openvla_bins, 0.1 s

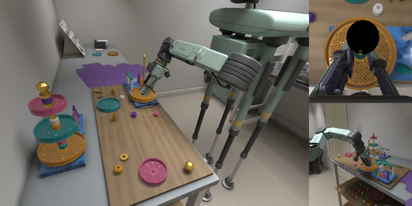R -54 -68 808, -53 80 28, -38 -52 77, 23. Base. Camera 450, 7 -84 -53

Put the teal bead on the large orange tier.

128 128 128 128 128 128 85 128 128 128
